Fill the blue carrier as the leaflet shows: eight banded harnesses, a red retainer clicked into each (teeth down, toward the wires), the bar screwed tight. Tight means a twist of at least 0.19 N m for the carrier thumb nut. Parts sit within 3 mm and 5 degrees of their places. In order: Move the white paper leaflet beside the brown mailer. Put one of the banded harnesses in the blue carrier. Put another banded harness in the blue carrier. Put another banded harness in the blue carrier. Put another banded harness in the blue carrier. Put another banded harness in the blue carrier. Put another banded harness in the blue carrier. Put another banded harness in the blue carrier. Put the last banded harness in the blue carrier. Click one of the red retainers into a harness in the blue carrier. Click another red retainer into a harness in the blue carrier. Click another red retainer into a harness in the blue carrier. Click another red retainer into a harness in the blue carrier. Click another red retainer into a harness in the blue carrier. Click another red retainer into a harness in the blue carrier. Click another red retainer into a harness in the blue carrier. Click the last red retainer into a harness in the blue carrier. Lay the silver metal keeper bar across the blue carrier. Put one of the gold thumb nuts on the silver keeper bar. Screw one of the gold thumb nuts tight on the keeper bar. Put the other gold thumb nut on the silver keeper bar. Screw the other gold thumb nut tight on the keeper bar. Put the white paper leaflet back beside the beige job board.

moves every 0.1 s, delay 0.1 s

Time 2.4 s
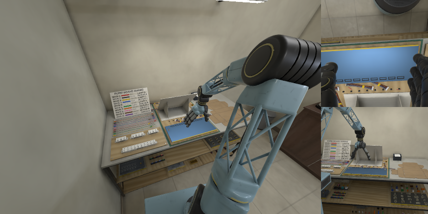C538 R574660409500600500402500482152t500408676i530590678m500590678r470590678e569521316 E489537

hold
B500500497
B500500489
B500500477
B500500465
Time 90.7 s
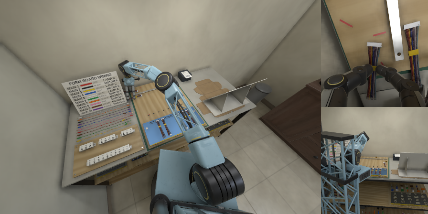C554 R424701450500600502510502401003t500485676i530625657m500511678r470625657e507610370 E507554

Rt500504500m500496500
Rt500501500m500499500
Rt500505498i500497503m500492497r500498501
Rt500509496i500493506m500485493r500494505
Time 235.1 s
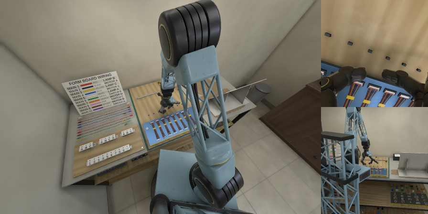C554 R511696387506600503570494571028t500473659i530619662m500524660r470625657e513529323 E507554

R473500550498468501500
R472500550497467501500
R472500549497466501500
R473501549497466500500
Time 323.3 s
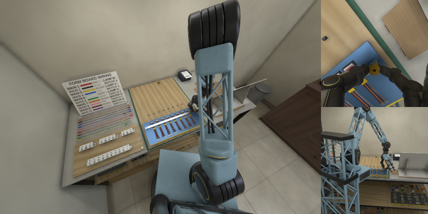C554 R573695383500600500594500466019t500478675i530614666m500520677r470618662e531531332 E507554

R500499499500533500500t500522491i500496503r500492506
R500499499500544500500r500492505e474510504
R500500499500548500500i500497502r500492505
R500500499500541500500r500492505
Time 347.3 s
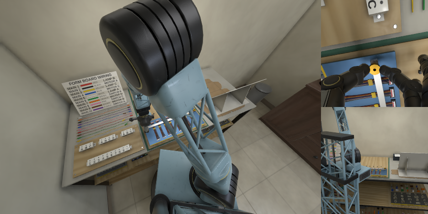C554 R470693343500600500496500600019t500478675i530599675m500520677r470597676e494522293 E507554

R500501499500555499500
R500501500500556500500
R500501499500556500500e477509481
R500501500499555500500
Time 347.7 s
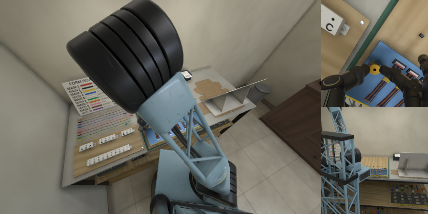C554 R470693343500600500568500573019t500478675i530599675m500520677r470597676e486524286 E507554

R500501499499554499500
R500501499500554499500
R500501499500553500500e476513479
R501501499500553500500
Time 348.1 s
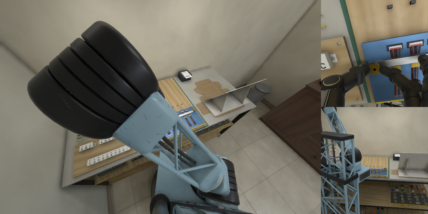C554 R470693343500600500600500506019t500478675i530599675m500520677r470597676e477528278 E507554

R501502499500552500500
R501502499500552499500
R501502499499551499500
R500502499499551499500e478519482
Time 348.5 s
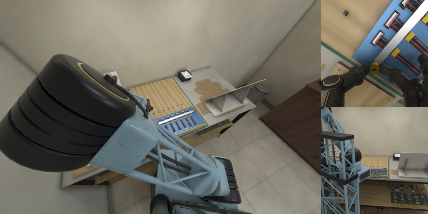C554 R470693343500600500578500437019t500478675i530599675m500520677r470597676e469534271 E507554

R501501499500547500500
R501501499500539500500e483516485
R501502499500527500500
R500502499499513499500
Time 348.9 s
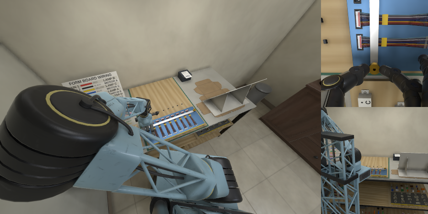C554 R470693343500600500528500404019t500478675i530599675m500520677r470597676e461539264 E507554

hold
hold
R501501499500497500500t500507498i500499500m500490497
R501501499500494500500t500503499m500496499
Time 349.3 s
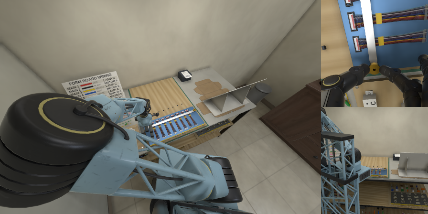C554 R470693343500600500521500402019t500478675i530599675m500520677r470597676e459542262 E507554

R501502499500488500500t500499500i500501500m500501500
R500502499500479500500i500501500
R501501499500466500500t500499500m500501500
R501500500500455500500m500501500
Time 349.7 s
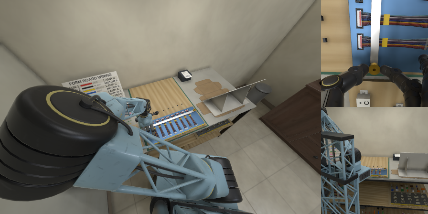C554 R470694343500600500541500409022t500476676i530599675m500521677r470597676e461540264 E507554

R501500500500450500500t500498500m500503500e519484518
R500500500500449500500
R499499499500448500500t500498500
R500499500500448500500i500506497r500507497
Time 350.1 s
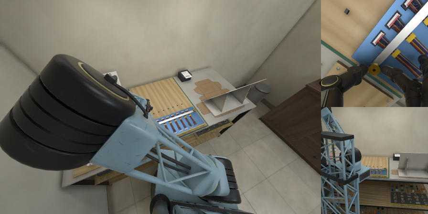C554 R470694343500600500590500456027t500474676i530599675m500524678r470597676e469534271 E507554

R500499500500447501500i500514492m500501500r500516491e521487518
R500500500500447501500i500514491r500515491
R500499500500446500500i500509493r500511493
R501499500500446500500i500512490r500509493
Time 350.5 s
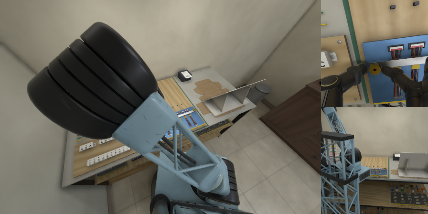C554 R470694343500600500596500528029t500473676i530611668m500525678r470612668e477528278 E507554

R500499500500445500500i500514489r500507495
R501500500500444500500r500506495
R500499500500444500500i500508493
R500499500500445501500r500506495
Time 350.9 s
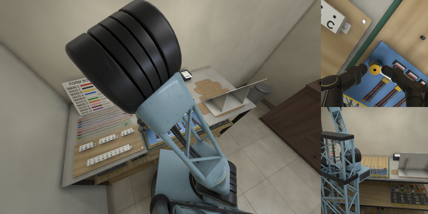C554 R470694343501600500548499588029t500473676i530622660m500525678r470619662e486524286 E507554

R500499500500445501500i500503497e519494517
R501500500500444500500i500503497r500503497
R500500500500444500500
R501500500500445500500i500504496
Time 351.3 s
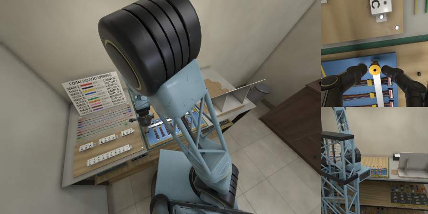C554 R470694343500600501471500596029t500473676i530622659m500525678r470624658e494522293 E507554

R501499501500445500500
R500499500500444500500
R500500500500444500500
R501500500500445500500
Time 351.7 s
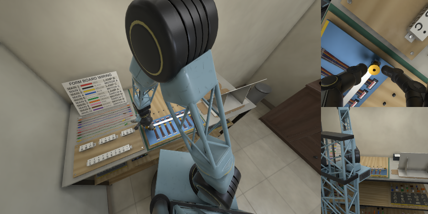C554 R470694343500600501412500547029t500473676i530622659m500525678r470624657e501521299 E507554

R501500500500445500500
R500499500500445500500e517501515
R501500500500445500500
R500500500500445500500
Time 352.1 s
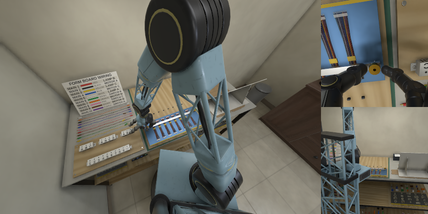C554 R470694343500600501404500472029t500473676i530622659m500525678r470624657e508521306 E507554

R501500500500444500500
R500500500499444500500e517503516
R500500500500445500500
R500500500500445500500
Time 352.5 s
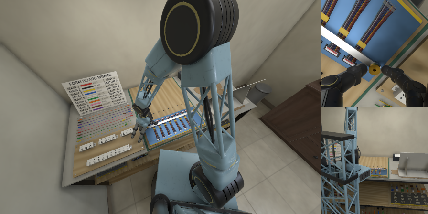C554 R470694343500600500453500412029t500473676i530622659m500525678r470624657e515522312 E507554

R501500500500444500500
R501500501500444500500
R500500501500445500500
R500500500500445500500
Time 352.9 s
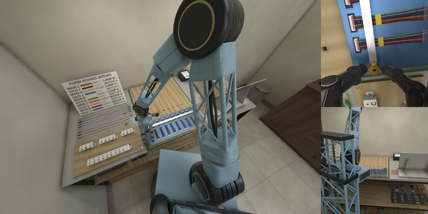C554 R470694343500600500529500404029t500473676i530622659m500525678r470624657e523523319 E507554

R500500500500450500500
R500500500500461500500
R499500500500475500500e508503508
R500500500500488501500
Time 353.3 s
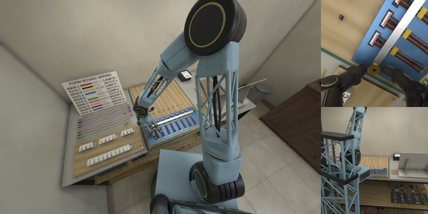C554 R470694343501600500580500440029t500473676i530622659m500525678r470624657e531527326 E507554

R500500499500496501500
hold
hold
hold
R501500500500502500500t500503500i500503498m500498501
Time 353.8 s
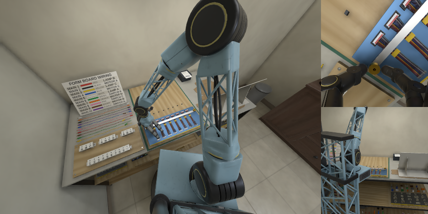C554 R470694343500600500584500446029t500473676i530622659m500525678r470624657e532527327 E507554

R500501500500505500500t500505500m500496501
R500501500500512500500t500505500m500496500
R500500500499520500500t500505500m500494500
R500500500499535500500t500502499m500497499
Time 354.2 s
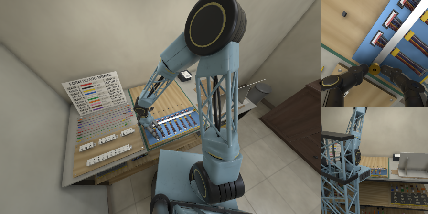C554 R470694343500600500580500440023t500476676i530624657m500522678r470624657e531527326 E507554

R500500500500548500500t500505498i500497503m500492497r500497503
R500500500500556499500t500509497i500493506m500487495r500493506e476491478
R500500499500558500500t500510496i500493506m500484494r500493506
R500499500500559500500i500492506r500492506
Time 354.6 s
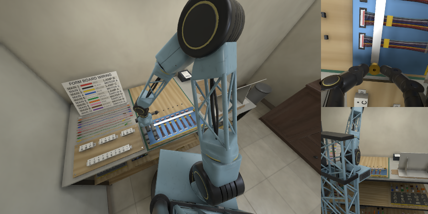C554 R470694343500600500531500405021t500476676i530622660m500521678r470622660e524524321 E507554

R500499500500559500500i500492506r500492506
R500499500500559500500t500510497i500492506r500492506
R500499499500559500500i500492505r500492505
R500499499500559500500i500492505r500492505
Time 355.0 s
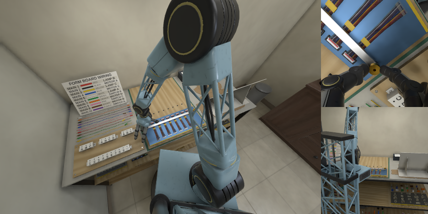C554 R470694343500600500451500413020t500477676i530612667m500521678r470612667e516522313 E507554

R500500500499559500500i500492505r500492505
R500499500499559500500i500492505r500492505e480498482
R500499499500559500500
R500499499500559499500
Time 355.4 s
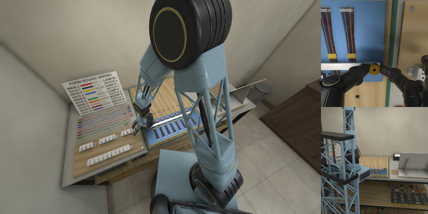C554 R470694343499600500402499478020t500477676i530602673m500520678r470602673e509521307 E507554

R500500499500559500500
R500500499499559500500
R500499499500559500500
R500500499500559500500
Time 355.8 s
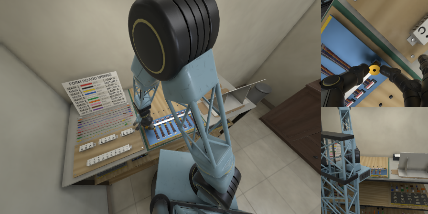C554 R470694343500600500418500558020t500477676i530599675m500520678r470599675e501521300 E507554

R500500499500559500500
R500500499499559500500e478505480
R500500499499559499500
R500500499500558499500
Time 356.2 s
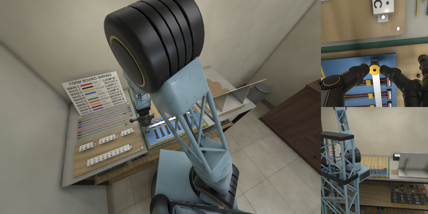C554 R470694343500600500488500599020t500477676i530599675m500521678r470599675e493522293 E507554

R500500499500557500500
R500500499500556500500
R500500499500556500500
R500500499500555499500
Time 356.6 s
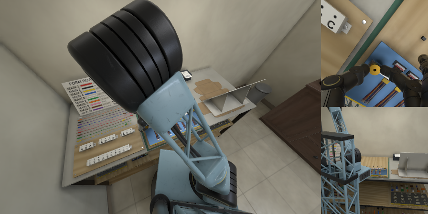C554 R470694343500600500564500577020t500478676i530599675m500521678r470599675e485525285 E507554

R500500499499555500500e476511479
R500500499499554500500
R500500499500554500500
R500500499500553499500
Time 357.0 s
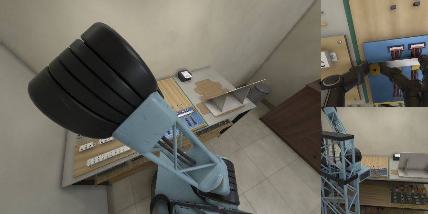C554 R470694343500600500599500511020t500478676i530599675m500521678r470599675e476529277 E507554

R501500499500552499500
R501501499499551500500e478516481
R501500499500550500500
R501500499500550500500
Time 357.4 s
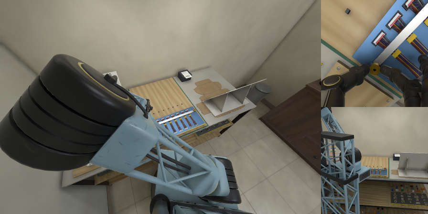C554 R470694343500600500581500441020t500478676i530599675m500521678r470599675e468534270 E507554

R500500499500545499500
R501500499499537500500
R500501499499524500500
hold
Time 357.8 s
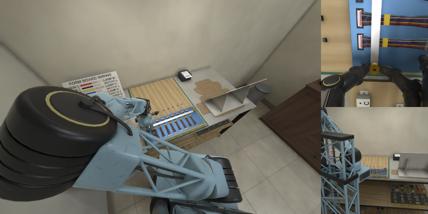C554 R470694343500600500530500405020t500477676i530599675m500520678r470599675e461540264 E507554

R500500499
hold
hold
R500500500500500500500
hold
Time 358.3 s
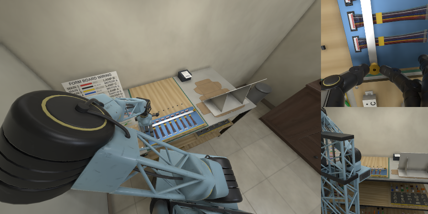C554 R470694343500600500521500402020t500477676i530599675m500520678r470599675e460541263 E507554

hold
hold
R500500499500497500500t500508497m500489496
R500500499500494500500t500503499m500496499
R500500499500487499500t500499500m500501500
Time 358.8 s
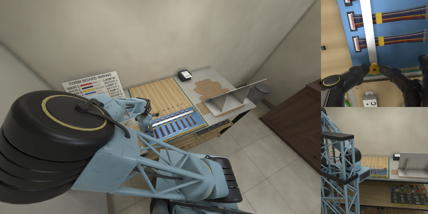C554 R470694343499600500521500402020t500477676i530599675m500520678r470599675e460541263 E507554

R500500499500479499500
R501500499500466500500t500499500m500501500
R501500500500455501500t500499500m500501500e517485516
R501500500500450500500t500498500m500503500
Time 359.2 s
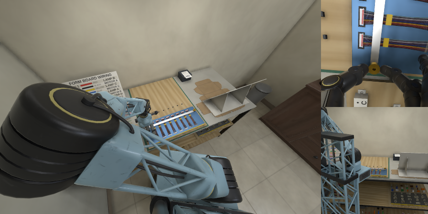C554 R470694343500600500547500412023t500475676i530599675m500522678r470599675e463538266 E507554

R500500499500449500500t500497500m500503500
R500499500500448500500
R501499501500448501500i500510494r500510494
R500499500500447501500i500517489m500501500r500517489
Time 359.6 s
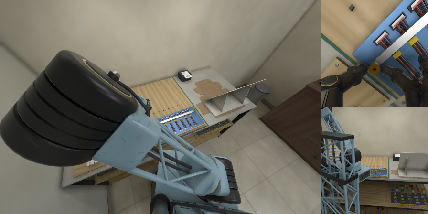C554 R470694343501600500593499464029t500473676i530599675m500525678r470599675e471532273 E507554

R500499500500447500500i500518488r500518488
R500499500500446500500i500513490r500513490e519490516
R500500500500446500500i500509493r500509493
R501500500500445501500i500506495r500506495
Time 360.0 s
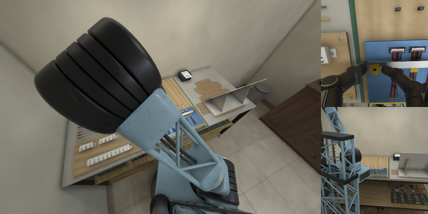C554 R470694343501600500593500538030t500472676i530618663m500525678r470618663e480527280 E507554

R500499500500445501500i500504496r500504496
R500499500500444501500
R500499499500444500500i500502498r500503497
R501499500500445500500r500503497
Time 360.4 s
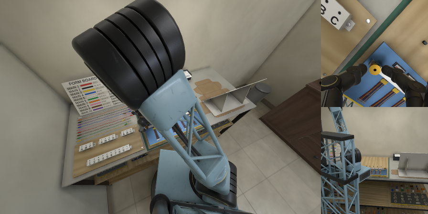C554 R470694343500600500539500592030t500472676i530621660m500525678r470621661e488524288 E507554

R501500500500445500500r500503497e517496515
R500500500500444501500r500503497
R500500500500444500500r500503497
R501499501500445500500r500503497
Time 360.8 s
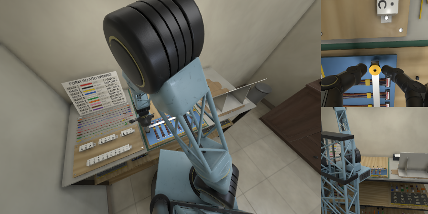C554 R470694342500600500462500593030t500472676i530622659m500525678r470619662e496522295 E507554

R500500500500445500500
R500500500500445500500i500503497r500503497
R501499500500444500500r500503497e517499515
R501499500500444500500r500504496
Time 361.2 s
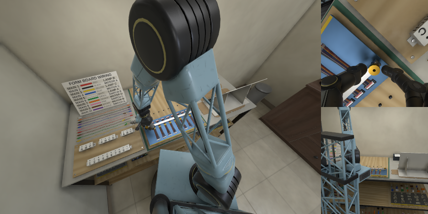C554 R470694343500600500408500539030t500472676i530622659m500525678r470617664e503521301 E507554

R501500500500445500500
R500500500500445500500r500506495
R500500500500445500500i500504496
R500500500500444500500e517502517
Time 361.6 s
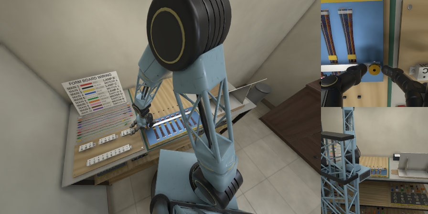C554 R470694342500600501407500462030t500472676i530622659m500525678r470616665e510521307 E507554

R501500500499444500500r500505496
R500500500499445500500r500505496
R500500501500445500500r500505496e518504516
R500500501500445501500r500504496
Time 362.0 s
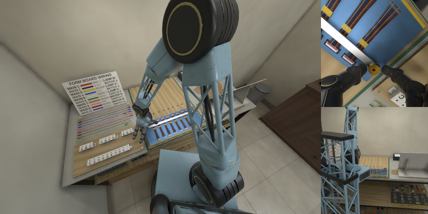C554 R470694342500600500461500408030t500472676i530622659m500525678r470621661e518522315 E507554

R500500500500444501500
R501500500500445500500
R501500500500444500500e518506517
R500499500500450500500
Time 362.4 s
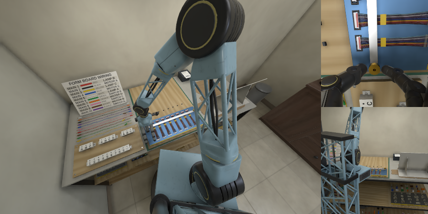C554 R470694342500600500538500407030t500472676i530622659m500525678r470624657e525525322 E507554

R500500500500462500500
R500500500500475500500
R500500500500487500500
hold
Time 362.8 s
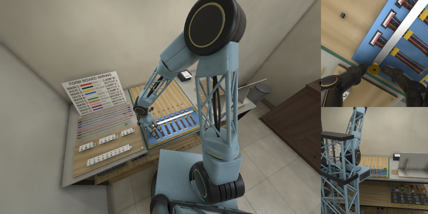C554 R470694343500600500582500443030t500472676i530622659m500525678r470624657e531527327 E507554

hold
hold
R500500499500502500500t500504500i500503498m500497500
R500500499500505500500t500506500m500495500
